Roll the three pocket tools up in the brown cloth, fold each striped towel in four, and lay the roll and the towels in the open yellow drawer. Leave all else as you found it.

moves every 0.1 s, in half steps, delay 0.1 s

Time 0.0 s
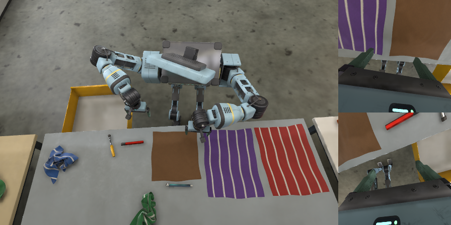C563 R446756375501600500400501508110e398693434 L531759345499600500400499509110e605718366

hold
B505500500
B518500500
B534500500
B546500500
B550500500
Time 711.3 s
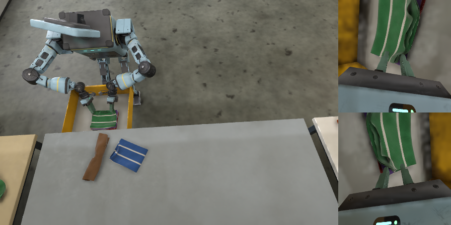C563 R337825421527581448505445416035e250751449 L370826422478581446496554584035e452751460

R501460513513500499500 L499460513513500501500
R500446504509500499500e496452500 L500448504509500499500e503452501
R501438497504500500503 L501440497504500500503e504452502
R501426487 L498428489e505448504
R501418483 L501420483e507446507
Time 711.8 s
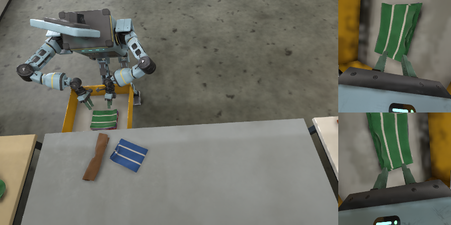C563 R337811421528585454505451413038e249739450 L370811422478585452496549587038e454739460

R502416480497500499500 L502416480497500499500
R504416476 L501416476
R502420470496502500500 L501420468496500500500
R502420461494502499500 L503420460493498500503e499452510
R502422454493500500500 L503424456493498500500
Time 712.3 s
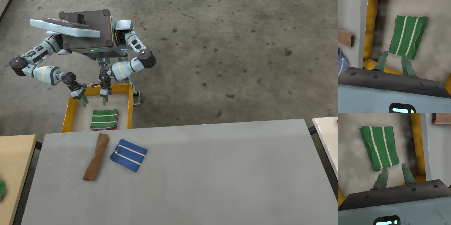C563 R338789414527583451504448414038e247726452 L370789415478583448495552585041e455726463

R501424450493500500500e503462508 L502426451494500499500
R502434454493500500500e506468506 L502436454494500499500
R502446461493500500500e503476505 L502446461493500500500
R501470478 L502470477
L499488491
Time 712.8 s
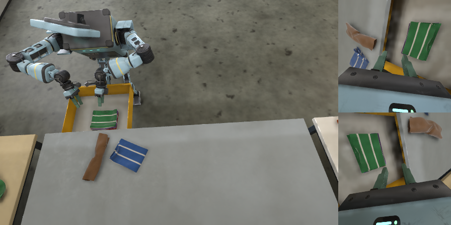C563 R338773404527580447504444418038e249719454 L371773405478580444496556583041e454719464

R502500499
R500500500
hold
B500502500
B500505500
B500508500
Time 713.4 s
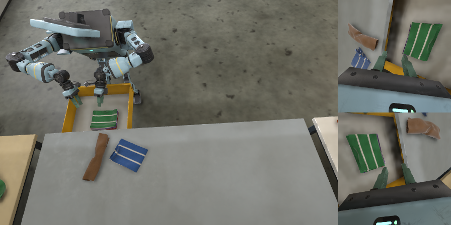C563 R339773404527580447504444418038e249719454 L371773405478580444496556582041e454719464

B501511500
B501515500
B501518500
L503500501 B501521500
B501524500
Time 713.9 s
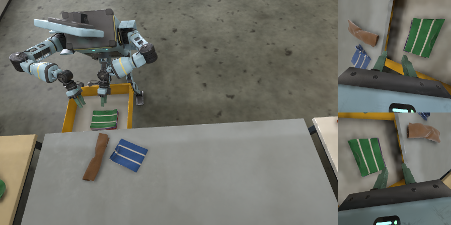C563 R346773404527580447504444418038e258719454 L379773405478580444496556583041e463719464

B501526500
B501529500
B501531500
B501533500
B501534500
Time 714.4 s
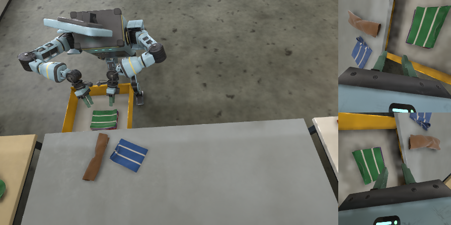C563 R362773404527580447504444418038e274719454 L394773405478580444496556583041e479719464

B501536500
B502538500
B502539500
B501539500
B501539500
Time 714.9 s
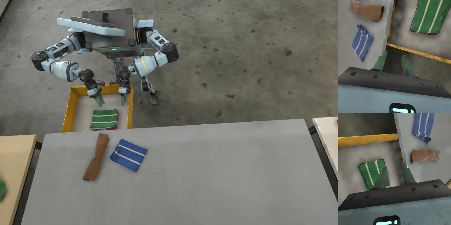C563 R382773404527580447504444418038e294719454 L414773405478580444496556583041e499719465

B502539500
B502539499
B502539499
B501538500
B501536500
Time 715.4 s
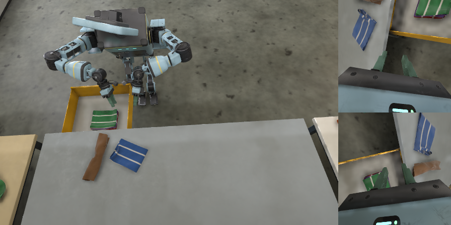C563 R403773405527580447504444418038e315719455 L435773406478580444496556583041e520719465

L500500500 B501535500
B501534500
B501532500
B501529500
B501527500
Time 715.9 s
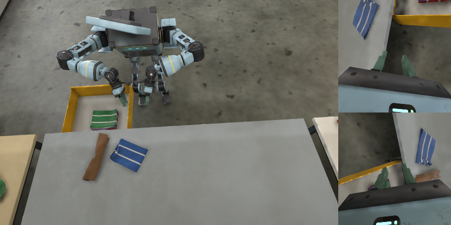C563 R421773405527580447504444418038e333719455 L454773406478580444496556582041e538719465

B501525500
B501522500
B501519500
B501516500
B501513500
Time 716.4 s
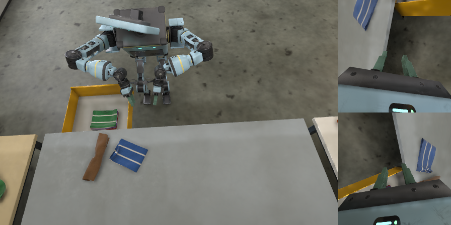C563 R433773405527580447504444418038e344719455 L466773406478580444496556583041e550719465

B500509500
B500506500
hold
B505503500
B515508500
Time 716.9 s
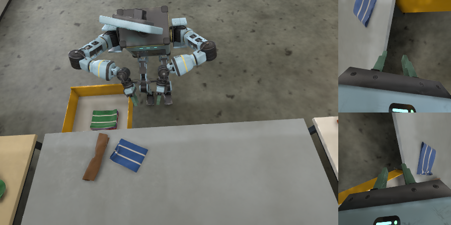C563 R437773405527580447504443418038e348719455 L470773406478580444496556582041e553719465

B528516500
B540522500
B548526500
B552528500
B553529500
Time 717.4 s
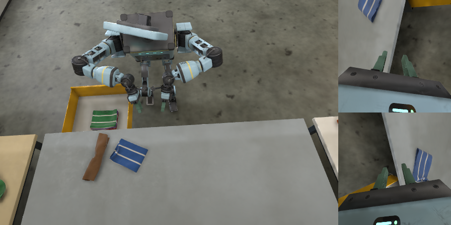C563 R448773387527580447504444418038e360719434 L481773388478580444496556582041e565719444

B550528500
B545525500
B536519500
B525513500
B512506500
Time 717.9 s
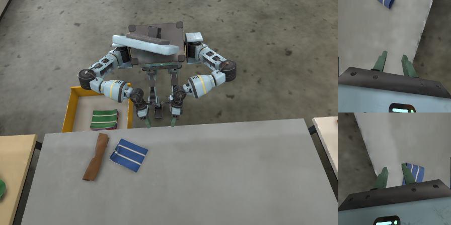C563 R463773363527580447504444417038e374719413 L496774364478580444496556583041e579719423

hold
hold
hold
hold
hold
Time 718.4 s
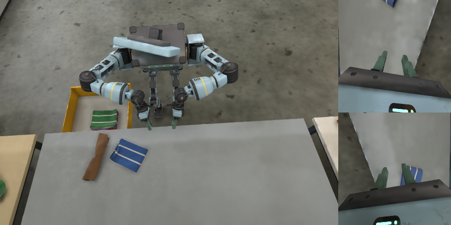C563 R463773362527580447504444418038e374719412 L496773363478580444496556582041e579719422

hold
hold
R480502491500506500500 L480502487500508500500
R462506481500514500500 L458506470500514500500
R445510473500518500500 L443508458500516500500
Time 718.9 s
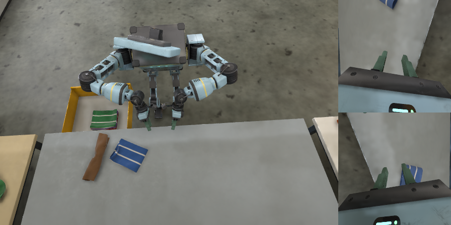C563 R460774360524580445500444417038e372720413 L492774360475580446500556583041e576720420

R439510470500518500500 L435508453498516501500
R430510468498516501500e467508518 L428510449498518501500e434514466
R427510466498516501500e467508518 L423510445498518501500e426516469
R423510463498518501500e468510520 L420510439498516501500e420520467
R423514463500518500500e471510518 L417510439498516501500
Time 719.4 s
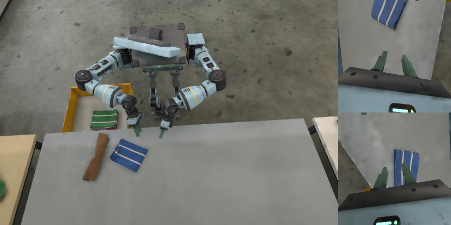C563 R441776351515580441487443419038e364723417 L472776346467580450513557581041e557725411

R424512465500516500500 L418510441497518499500
R427510466499516498500 L422510443497518499500
R430510468497516499500 L427508447498516501500
R434510470498518501500 L431508451498516501500
R444508474498518501500 L440508457498516501500
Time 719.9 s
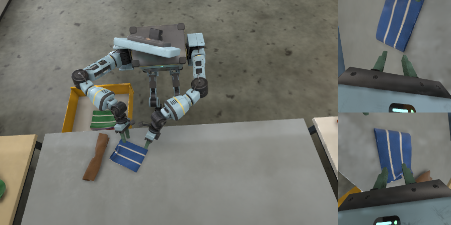C563 R422779341506579439475442423038e357727422 L451779331459579455526558578041e532735407

R454506479500516500500 L453506466498516501500
R474504488 L474504481
Re501492502
L502498499499500498500
hold
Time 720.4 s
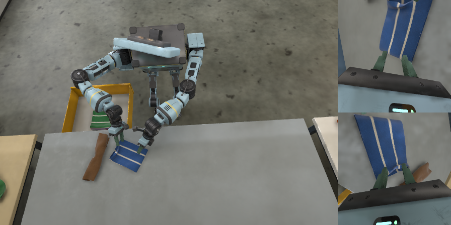C563 R416780338502579439469442424038e356727422 L445780327456579458531558575041e519739409

R500500500500502500500
R500500500
hold
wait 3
R501500502
hold
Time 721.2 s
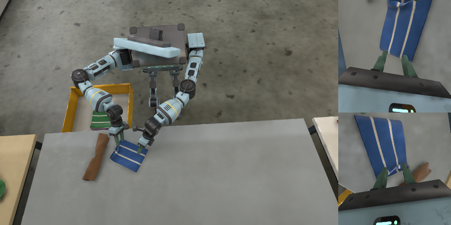C563 R416780338501579439468442425038e356726422 L445780327456579457531558575041e519739409

hold
hold
R498506497 L496504493493500504505
R496514493 L490508488484502508512
R495522492 L488512484482502509500e515508498
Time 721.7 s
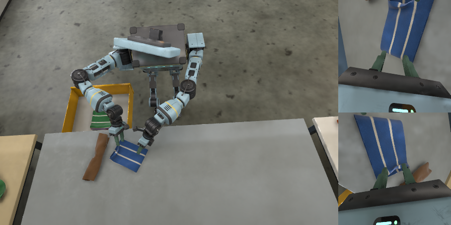C563 R416781338502579439468442425038e356727422 L444781325454575453530563572053e521740408

R494524490 L487512482482500509507
R494522490 L486514481481500507500
R494524490 L487518482481502507500
R495524489 L489516486
R494526490 L493522488497500502500
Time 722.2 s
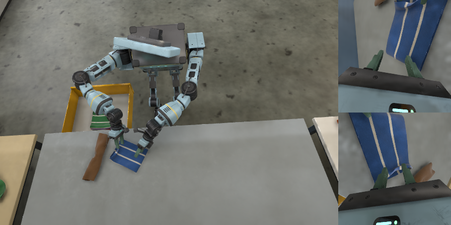C563 R415788335502579439468442425038e357730421 L440785321448564443526575561060e521744408

R491526489 L491522489
R491524489499500503500 L489526490
R495520492 L492522491
R496518493500500500500 L496518493
R497510495 L498510497
